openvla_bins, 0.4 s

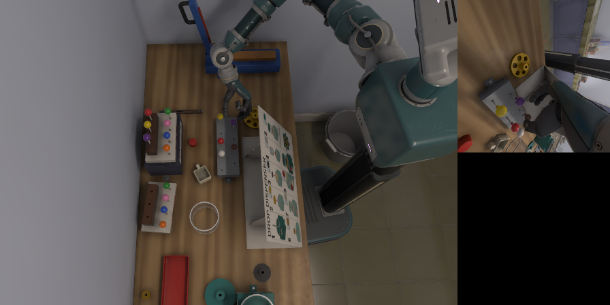R 16 -134 1256, -27 88 38, 92 11 38, 39, tips 15 20 125, 23 73 126, 7 74 125, -10 40 66, -21 39 59. Camera 1268, 1 -34 -94

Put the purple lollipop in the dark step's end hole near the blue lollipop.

130 139 153 125 124 113 103 128 128 128 128 128 128 128 128 128 128 128 128 128 128 128
